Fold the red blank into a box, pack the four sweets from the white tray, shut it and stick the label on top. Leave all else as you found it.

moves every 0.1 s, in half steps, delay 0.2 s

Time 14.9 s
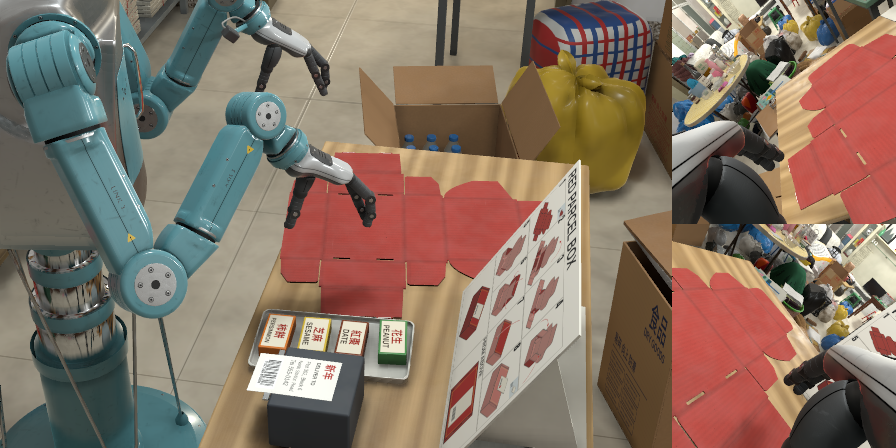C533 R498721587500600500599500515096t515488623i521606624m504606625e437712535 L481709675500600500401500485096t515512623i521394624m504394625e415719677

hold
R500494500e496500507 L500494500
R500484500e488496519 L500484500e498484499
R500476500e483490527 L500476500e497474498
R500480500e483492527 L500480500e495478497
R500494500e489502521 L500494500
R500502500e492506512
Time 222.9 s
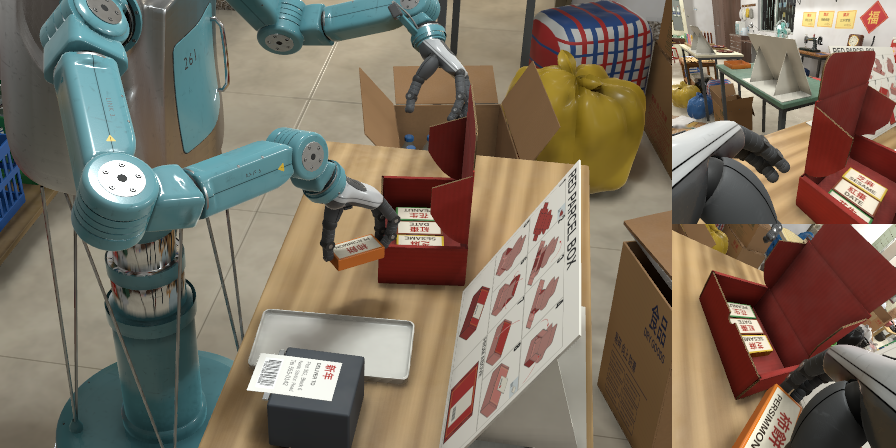C533 R512725580500600500593500538075t515501625i521591626m505591625e440672521 L544716667465571438413500549068t515495624i521412625m504412625e475702733

R534500593500548500500
R546506569500536500500
R562510540500524500500
R572510510498512499500
R571508493e532490525
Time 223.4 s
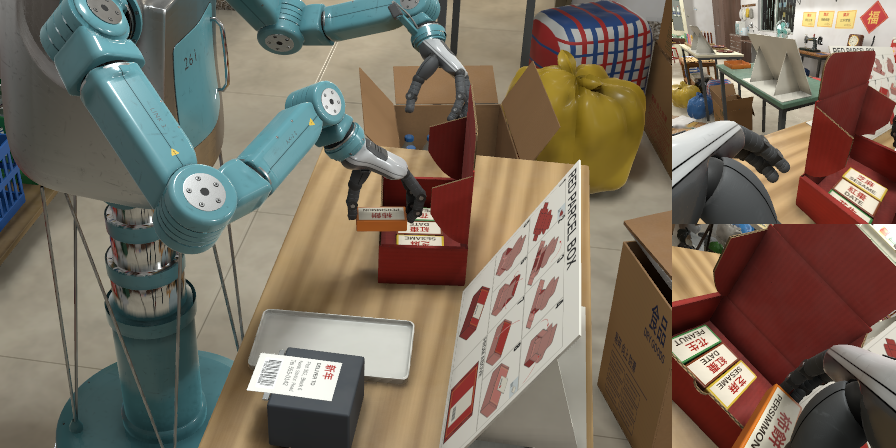C533 R523726601500600500600500498075t515501625i521591626m505591625e460685541 L545716667465571438413500549068t515495624i521412625m504412625e476702733

R544506490e518488509
hold
hold
hold
R506526499
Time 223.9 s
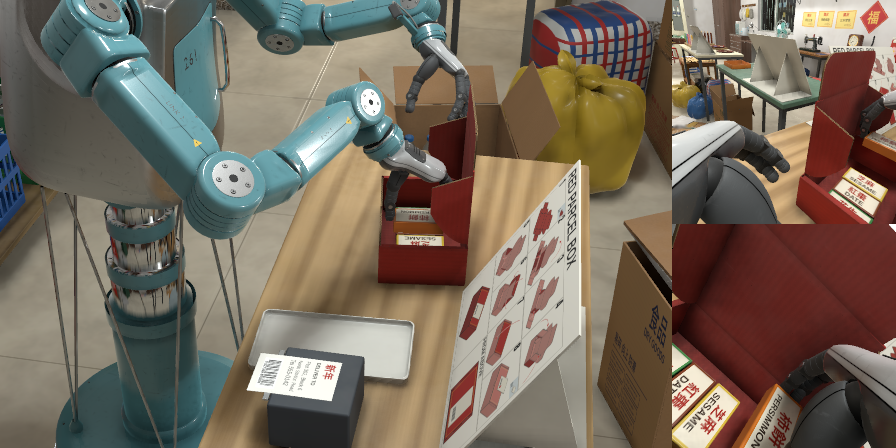C533 R535727600500600500600500495075t515501625i521591626m505591625e464683544 L545716667465571438413500549068t515495624i521412625m504412625e475702733

R509550496
R507562497
R503560499
R499558502
R499550502
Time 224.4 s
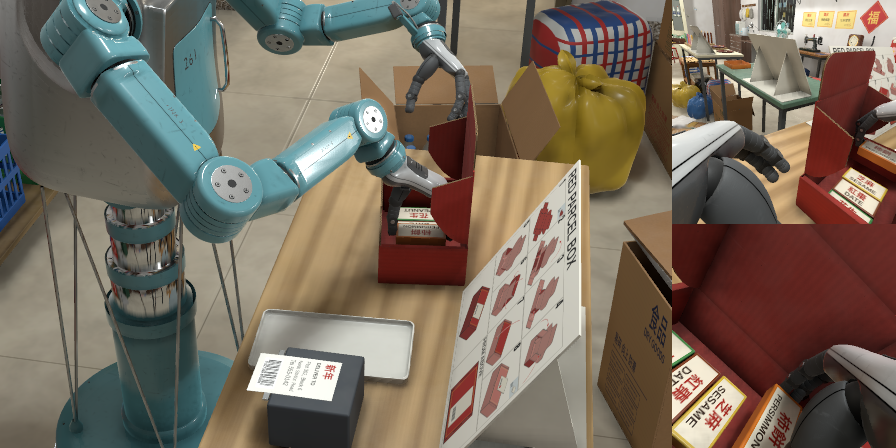C533 R536737600500600500600500495075t515501625i521591626m505591625e462688546 L545716667465571438413500549068t515495624i521412625m504412625e475702733

R498538503
R500524504
R500512504
hold
hold
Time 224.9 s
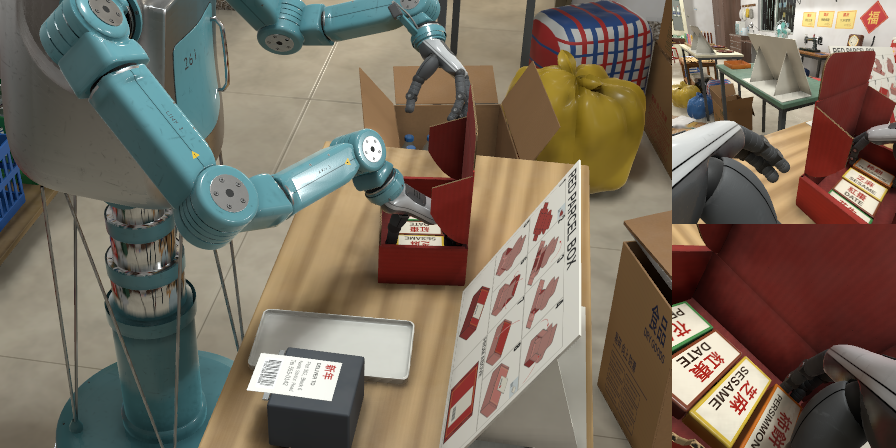C533 R536748601500600500600500495075t515501625i521591626m505591625e461691549 L544716667465571438413500549068t515495624i521412625m504412625e475702733

hold
Rt501506500i499496500m500498500
Rt499500500i500499500m500499500
Rt500499500i500501500m500501500
Rt500499500i500502500m500502500
Rt500499500i500503500m500503500
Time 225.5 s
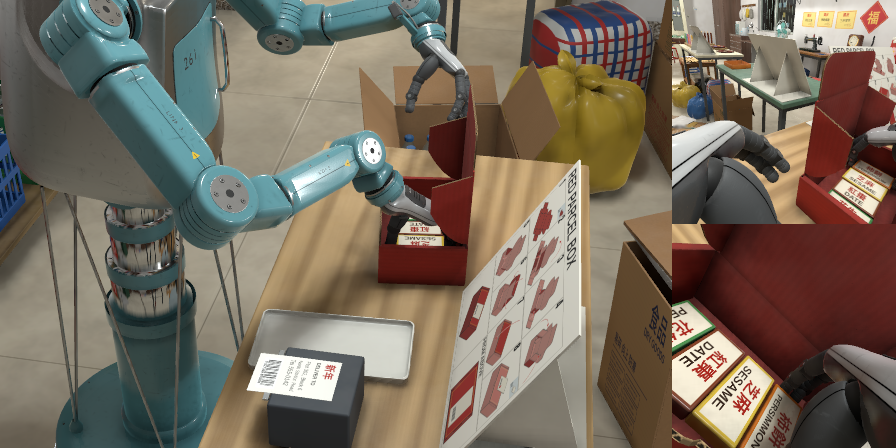C533 R536748601500600500600500495078t515499625i521592626m505592625e461691549 L545716667465571438413500549068t515495624i521412625m504412625e475702733

Rt500498500i500503500m500503500
Rt500497500i500503500m500503500
R500502500i500503500m500505500
hold
Rt500499500i500502500
R500482500t500505500i500495500m500493500 L507506493500502500500t500504500i500495500m500496500
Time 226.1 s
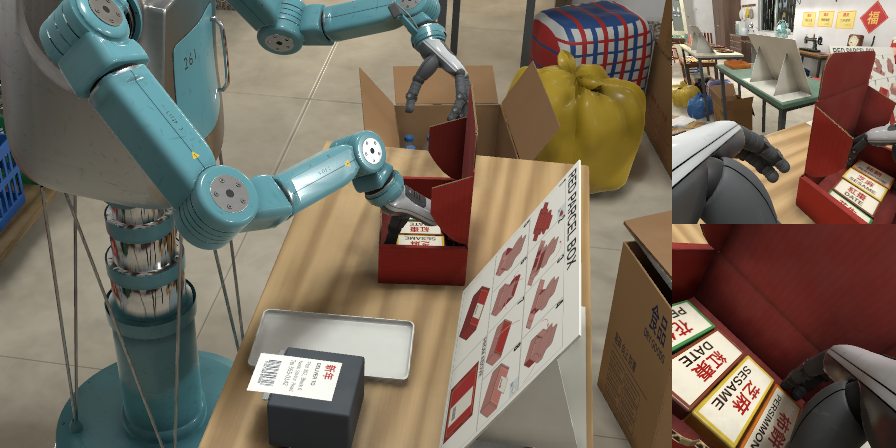C533 R536748601500600500600500495088t515495625i521598626m505599626e461691549 L544716667465571438413500549068t515495624i521412625m504412625e475702733

R499450502t500511500i500489500m500488500e510478488 L519516481500504500500t500510500i500490500m500490500
R498424506t500511500m500488500e517470485 L528524471501506498500t500512500i500490500m500488500
R494414513t500510500i500490500m500488500e521470490 L532528468501508498500i500492500
R494410520500500500500t500510500i500490500m500488500 L532528468501508498500
R499406528500500496500t500510500i500490500m500488500 L532526468501506498500
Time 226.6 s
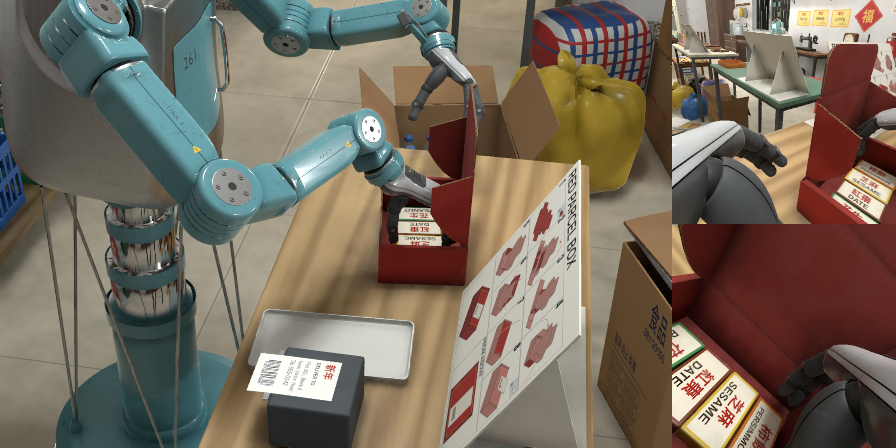C533 R535732603501600500600499495060t515508625i521584626m505583626e463686547 L550721661462571440415500553093t515507624i521400625m504399625e481701727

R502408537500500493500t500509500i500489500m500488500 L530528467503506499500
R507410545500500493500t500509500i500488500m499495500 L528528468501506498500
R508412548498500492500t500510500i500494500m499494500e542468531 L522530469501504498500
R507410549499500490500t500500499i500497499m500498499e542464534 L514532471501502498500
R507410549500500488500t500504499i500494499m500495499e541464536 L506530473500502500500
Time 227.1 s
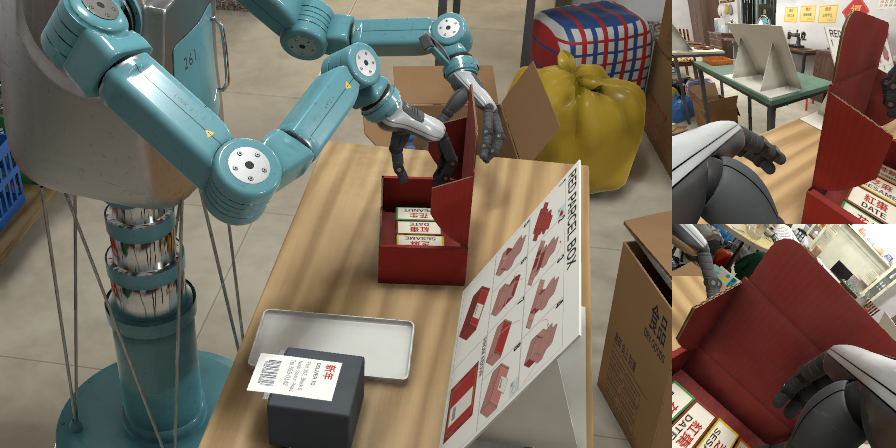C533 R536710612507600500600493495033t515522625i521569626m504570626e472679551 L557728654460572443418500558094t515507624i521399625m504399625e489698717

R509410549500500488500t500501500i500499500m500499500 L497530475500502500500
R509410549499500490500t500506500i500497500m500499500 L492528476
R509410549498500489500t501510498i500495498m500498499 L488526478
R521422542499500490500t500501500i499500500m501500500e535436534 L485526479
R543442530500500493500i500503501m500501501e529436525 L484528480
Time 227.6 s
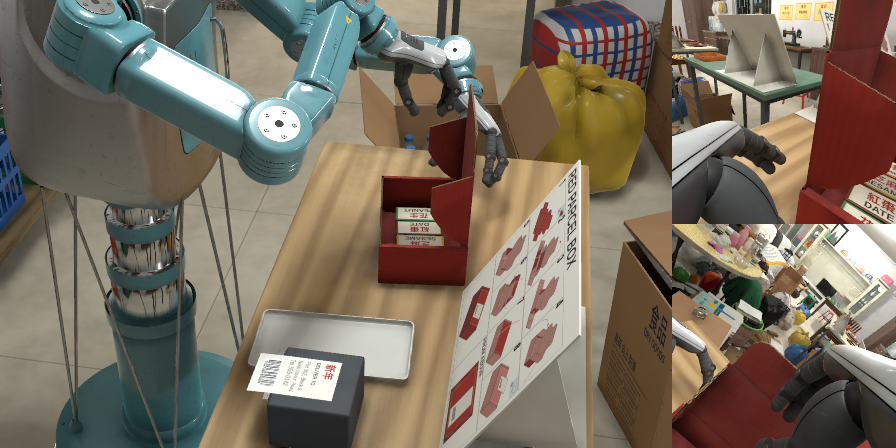C533 R539683626518598499598482495020t516530623i521563624m504566624e482669562 L556736646459572444419500559094t515507624i521399625m504399625e490699711

R562466514500500496500i500504501m500501501e518458523 L484526480
R571492505t500499500e510480521 L484522485
R560512498 L483514489
R537534498 L484506495
R518548497 L487502499
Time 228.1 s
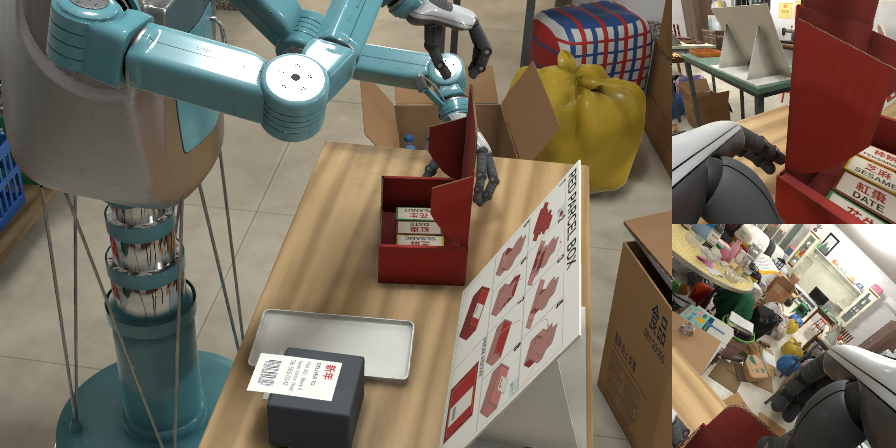C533 R553678629520598499598480495026t515526624i521567625m504567625e487659569 L552742642459572444419500559094t515507624i521399625m504399625e486702710

R506552499 L486500500
R501540498 L490500501
R500520500 L494500501
R500506500
hold
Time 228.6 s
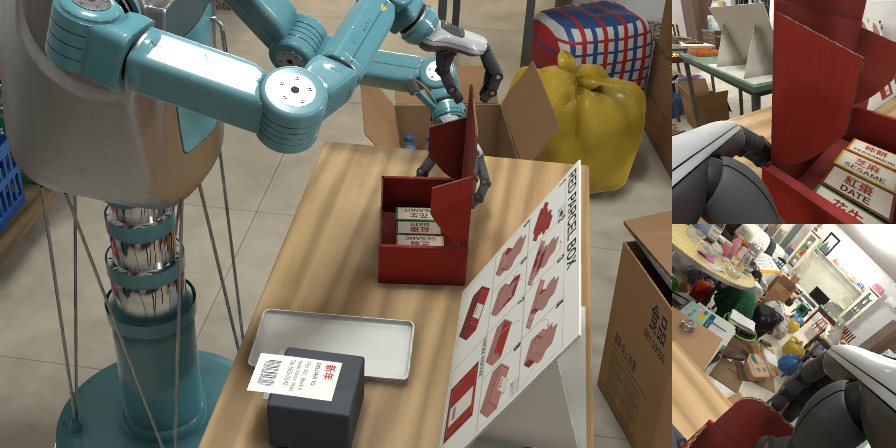C533 R556688629521598499598479495026t515527624i521567625m504567625e486665569 L549742642459572444419500559094t515507624i521399625m504399625e484704711

hold
Rt500504500i500495500m500495500
hold
Ri500495500m500494500
Rt500503500i500495500m500494500
Rt500503500i500495500m500494500
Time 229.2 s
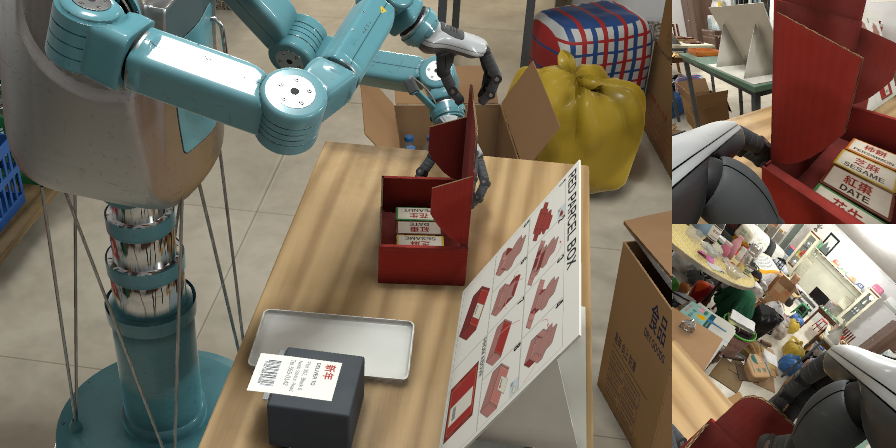C533 R556689629521598499598479495017t515530624i521563625m504562626e486665569 L549742642459572444419500559094t515507624i521399625m504399625e484704711

Ri500495500m500494500
Rt500503501i500495500m500494500
Rt500503501i500495500m500494500
Rt500505500i500494500
Rt499506500
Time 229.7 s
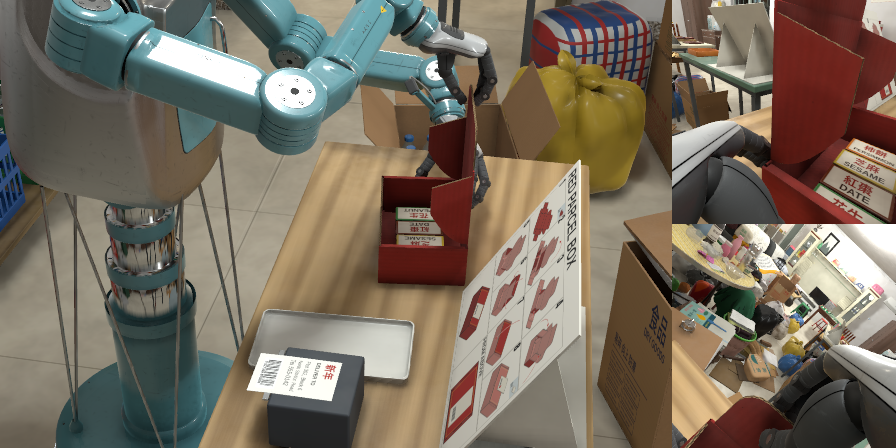C533 R556689629521598499598479495006t516533625i521556626m504554626e486665569 L549742642459572444419500559094t515507624i521399625m504399625e484704711

R494500501499500490500t499503499
R486502500497500472500t500508497i500495498m500496498
R477504499497500460500t502515494i499491495m500493496
R473506502497500456500t502520492i499488494m501491495
R471508501498500454500e477532476
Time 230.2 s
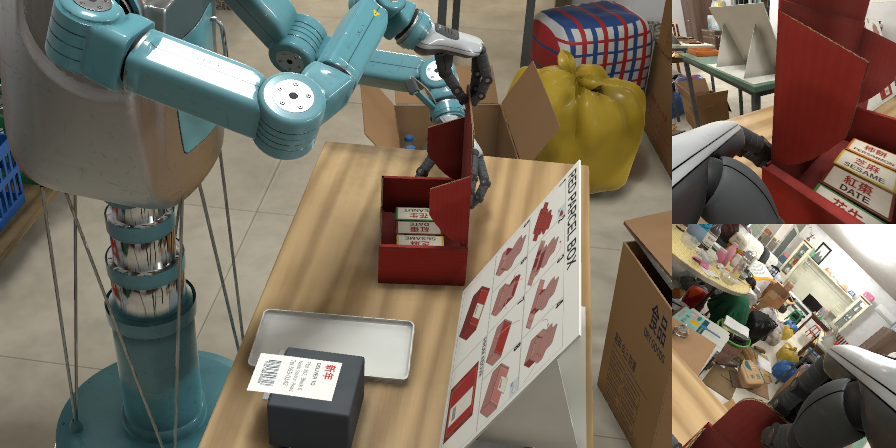C533 R554689629537593498593463495000t515537624i521551625m504551626e483669565 L549742642459572444419500559094t515507624i521399625m504399625e484704711

R470510502498500454500
R469512504497500456500i498488495
R469516504497500456500t502518493
R470522502497500456500e477538495
R473526502496500455500e479536499
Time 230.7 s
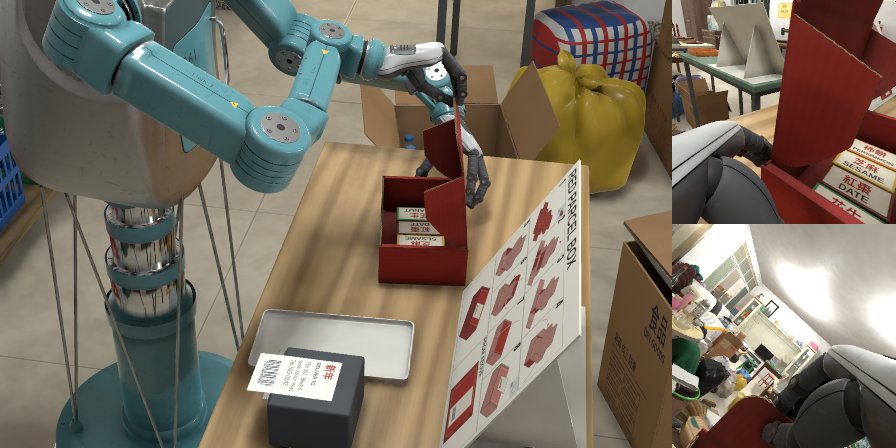C533 R548690629568573496573431496000t516539624i522552625m505552626e477679560 L549742642459572444419500559094t515507624i521399625m504399625e484703711

R476532501496500455500i498486494e480536506
R478538500497500456500e478536512
R481546500496502457500e480536520
R486554500496502457500e482538529
R490560501496500462500t502515494m500489494e484536533
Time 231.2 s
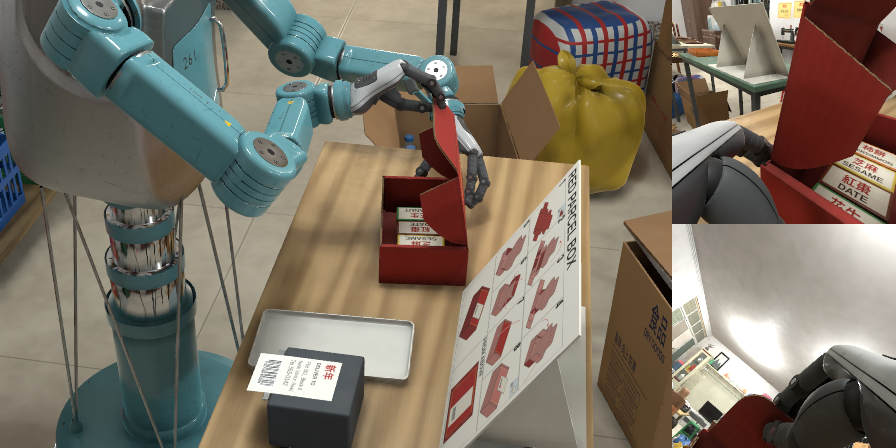C533 R541694629592538496538408497000t516540623i522552626m505552626e472687562 L549742642459572444419500559094t515507624i521399625m504399625e484703711

R497564501497500472500e486532536
R503552499499500483500
Rt503518494m499491496
R504512500
hold
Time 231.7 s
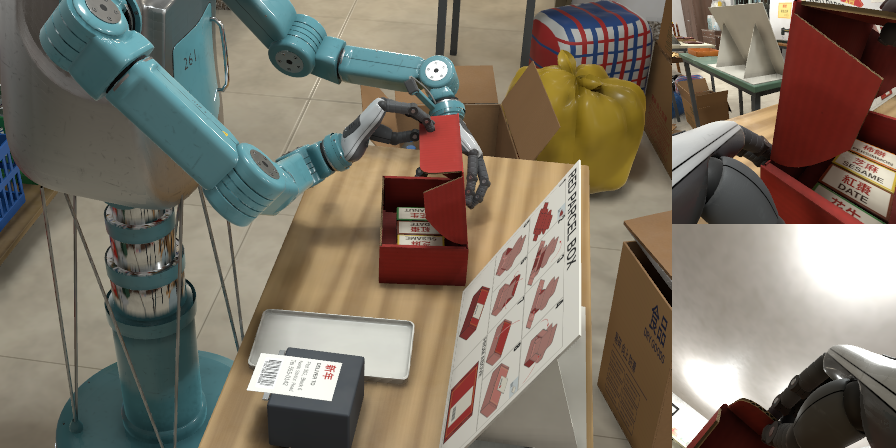C533 R538705630599511496511401499000t516537624i522550625m506551625e468694569 L549742642459572444419500559094t515507624i521399625m504399625e484704711

R506508499498502503500t504520492i498489495
hold
hold
R504504498t502510497i500494498m501495498
R504500498500502507500t500500501i501500500m500499500
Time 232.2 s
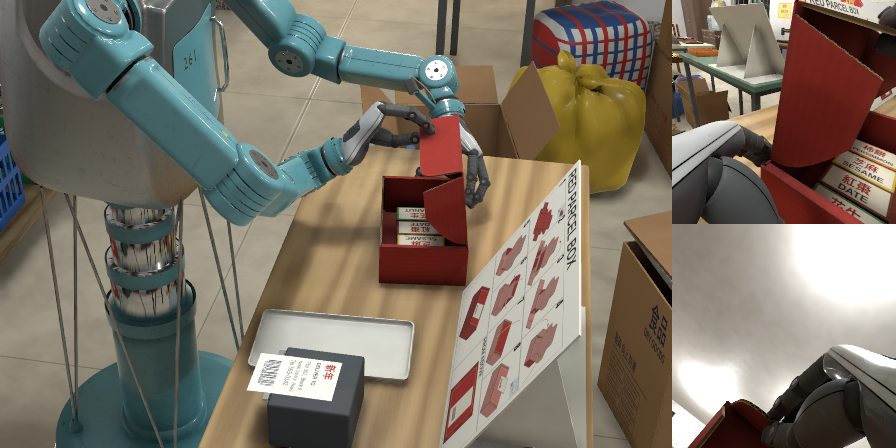C533 R538705630599511495511401500000t515537625i520551625m504551626e468694569 L549742642459572444419500559094t515507624i521399625m504399625e484704711

R504498498501502510500t500499500i501501500m500501500
R504498498t500499500i501501500m500502500
R505498496500502507500t500498499i500501499m500502499
R504492498499502509500t500501499i500498499m500499499
R498478496501502517500t500496500i500504500m500504500
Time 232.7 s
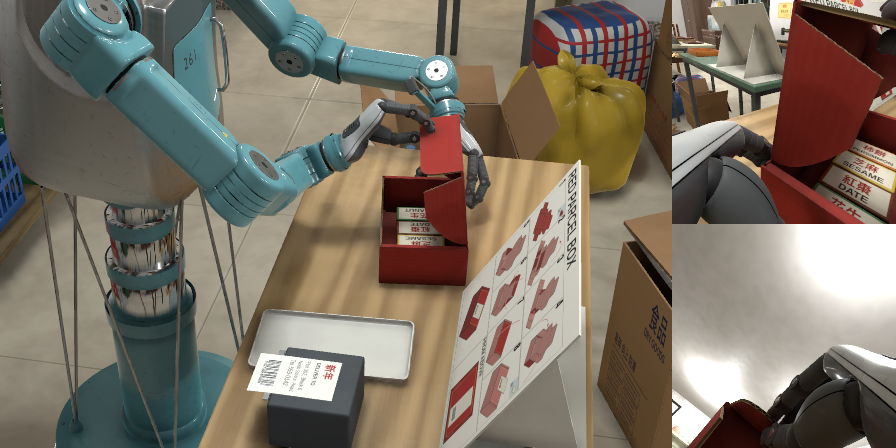C533 R538704630599516495516401499004t515535625i521554625m504554626e469694567 L549742642459572444419500559094t515507624i521399625m504399625e484704711

R492462497502502527500t500497500i500504500m500506500
R494450498502502537500t500492500i500511499m500512499e510472469
R503444499504500543500t500489499i500516498m500514499e519464474
R517446499503500547500t500485500i500520499m500515500e523460482
R530450498503500552500t500483500i500517501m500515501e527458491
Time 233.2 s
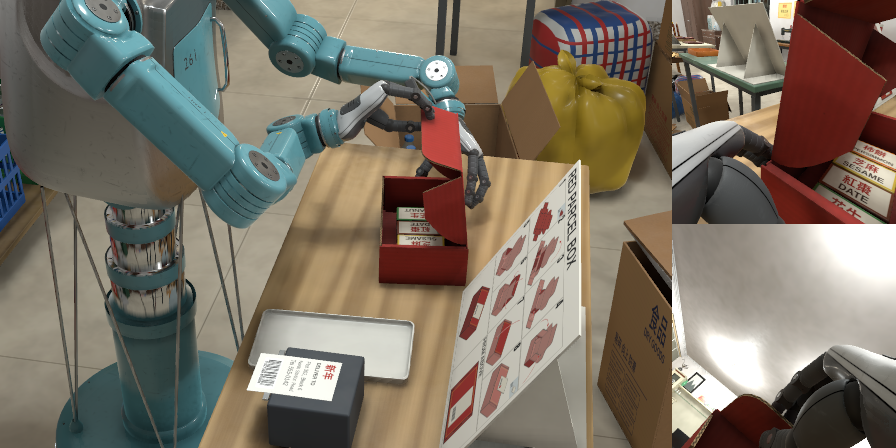C533 R537696629592538494538407497018t515530625i521562625m504563625e471688561 L549742642459572444419500559094t515507624i521399625m504399625e484704711

R539454499503500554500t500488500m500511500e532454502
R540458500503500554500t500494500e537450509
R543460499503500554500e537446516
R544464497503500554500e535444520
R550482496503500554500
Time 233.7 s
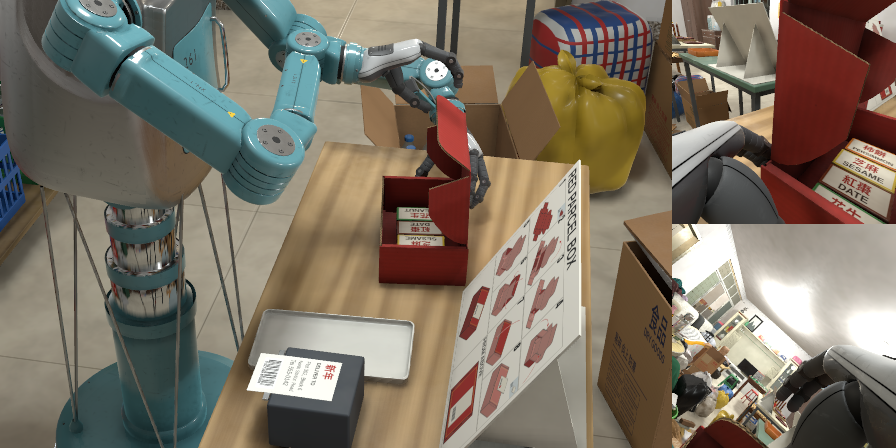C533 R546684629561579495579439495055t515511624i521582625m504582625e479675562 L549742642459572444419500559094t515507624i521399625m504399625e484704711

R554504497504498553500
R556524498505498548500
R552534497503500540500
R533526497502502523500
R513510499502500508500
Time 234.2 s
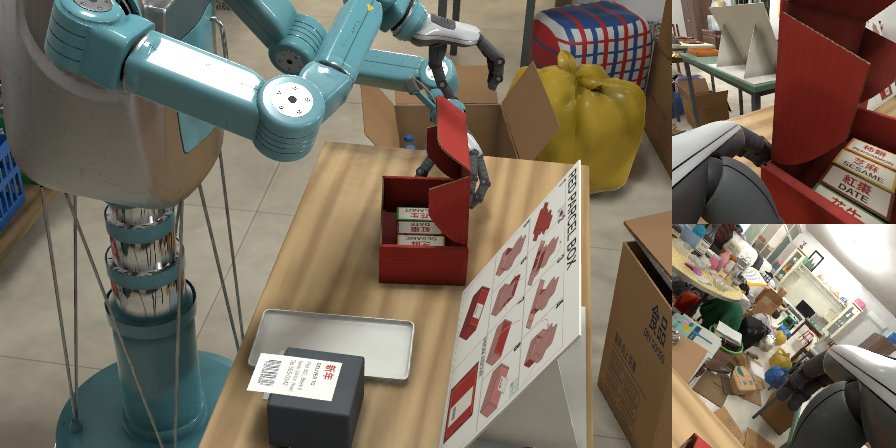C533 R558687628520598498598480495056t515511624i521582625m504582625e486665571 L549742642459572444419500559094t515507624i521399625m504399625e484704711

hold
hold
R484514499499502497500
R468524501500504496500
R460528500
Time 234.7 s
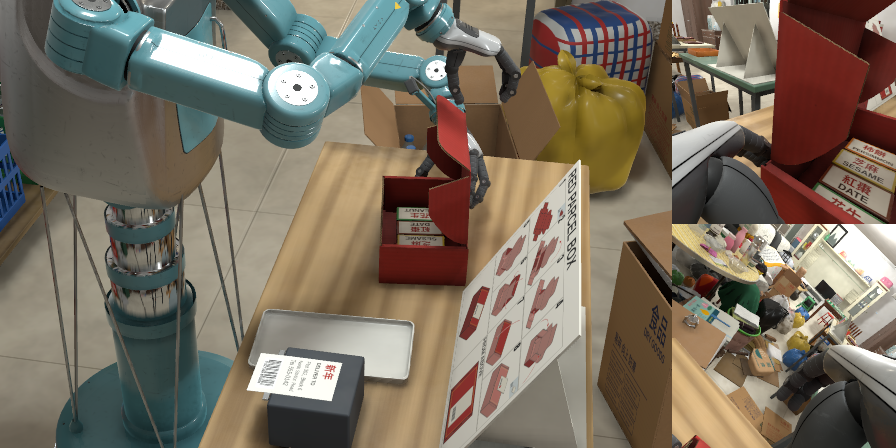C533 R560688628516599499599484494056t515511624i521582625m504582625e486666572 L549742642459572444419500559094t515507624i521399625m504399625e484704711

R457526504
R456526503498500499500e487518483
R457526504t501499500
R457528504
R457530504501500498500
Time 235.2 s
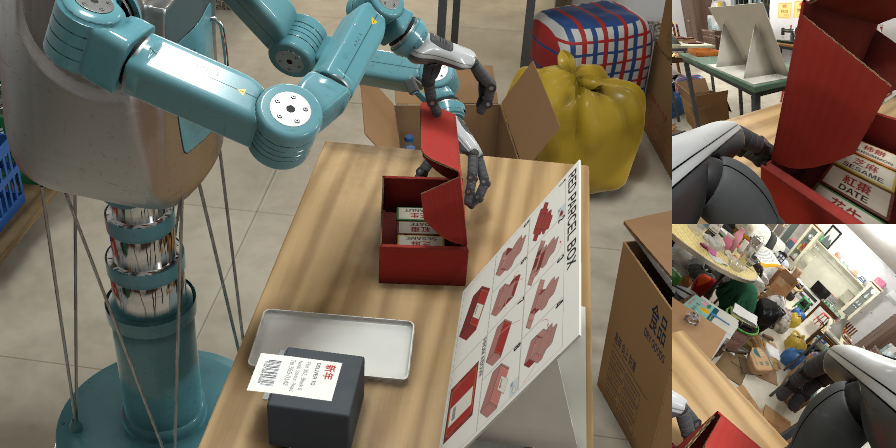C533 R549695629519598499598481493055t515512624i521582625m504582625e483672567 L549742642459572444419500559094t515507624i521399625m504399625e484703711

R457532504499500497500
R460534503499500497500
R462536504499500494500t501498500
R465538504499500490500t501497500
R467542503499500487500
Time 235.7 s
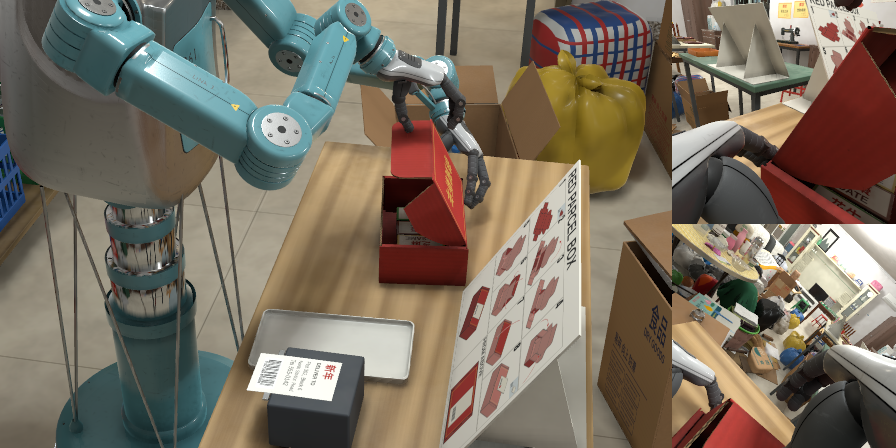C533 R537704630522598498597478493055t515512624i521582625m504582625e478679564 L549742642459572444419500559094t515507624i521399625m504399625e484703711

R472546503500500486500t501500500i500499500e480526490
R482548503500500486500t500501500m500499500
R490544501499500487500
R497530501498500492500t500502500
Rt501503500
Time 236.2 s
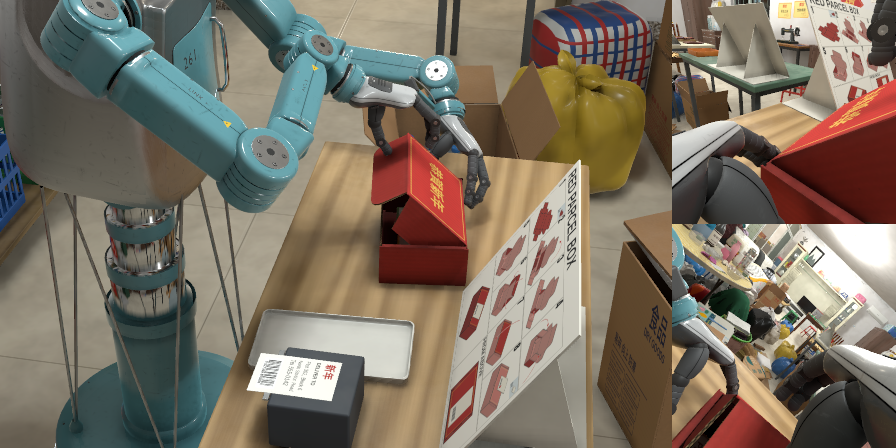C533 R531714630533594498594467493056t515510624i521581625m504581625e473686562 L549742642459572444419500559094t515507624i521399625m504399625e484704711

hold
hold
R503506499500500493500t500505500i500498500m500498500
R501510498500500486500i500497500m500499500
R498514499497500482500t500511500i500493500m501497500
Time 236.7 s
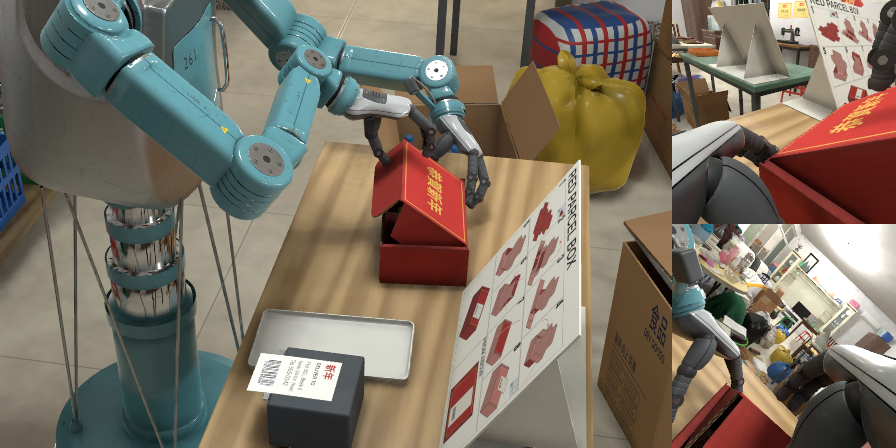C533 R531716630535594498593465494055t515511624i521581625m504581625e472687562 L549742642459572444419500559094t515507624i521398625m504399625e484704711

R498514499497500479500t501513499i500492499m501496500
R501516498499502476500t501519497i500489498m500494499
R501518498498502473500t501512498i500494499 Li500503501
R498520499498500470500t501501500i500501500m500499500e486514500 Li500504501
R496524500497500467500t500495501i500504501m500502501e486516500
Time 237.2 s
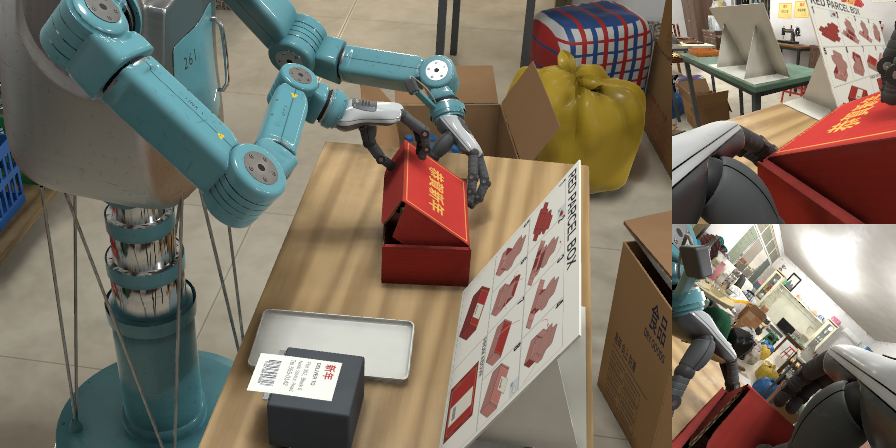C533 R530719630553585496584447493031t515526623i521569624m504574624e468692561 L549742642459572443419500559095t515508624i521396625m504399625e484704711

R493528500496500469500i500504501 Li501505501
R488534500497500472500
R488536500498500477500 Li501505502
R488536500500500486500 Li501506502
R493524500500500493500
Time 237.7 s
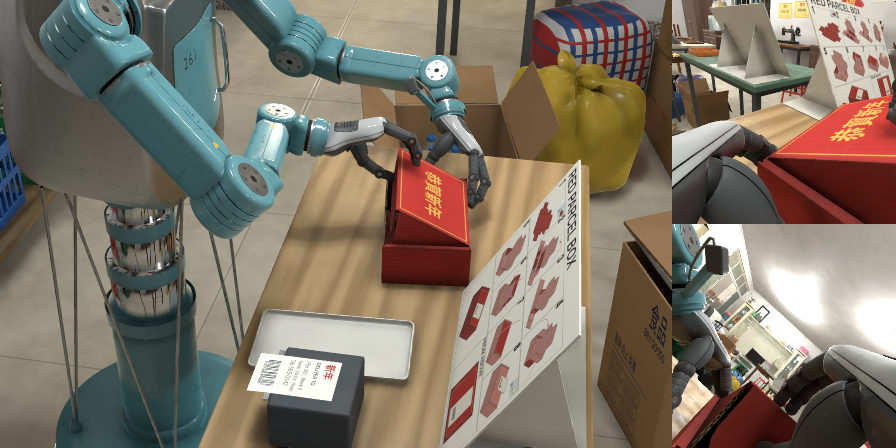C533 R528725630571570495570429495038t515522623i521573625m504576625e463697563 L549742642459572443419500558094t515507624i521397625m504399625e484704711

R500510500498500499500
R503502499499500513500
R501500498502500527500e510486492 Li501506501
R498500499502500530500t501504500i500496500m500496500
R496500500502500527500 Li501505501
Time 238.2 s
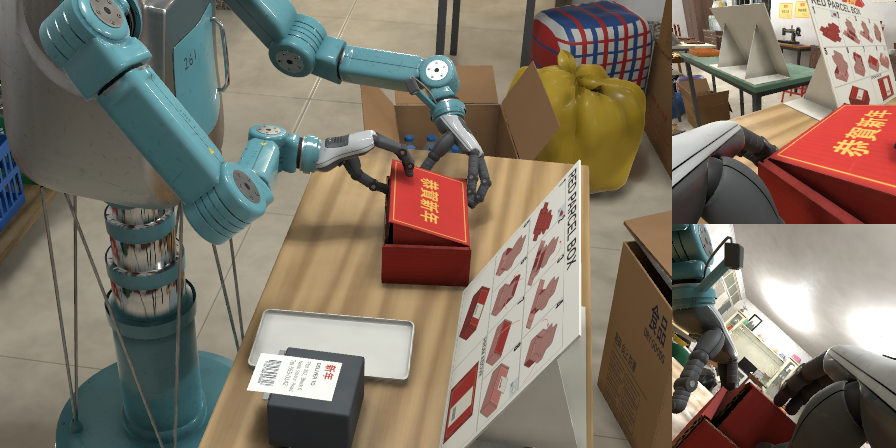C533 R526729631569572495572430495039t515521624i521574625m504576625e462697563 L549742642460572443419500558094t515507624i521398625m504399625e484704711

R493504500502500523500t500502500i500498500m500498500 Li500503501
R493508500502500520500t500497501i500502500m500502500 Li500502501
R490516501501500513500t500493501i500505500m500504500
R489524502t500495501i500503500m500502500 Li500500501
R489532502499500497500t500494500i500505500m500504500
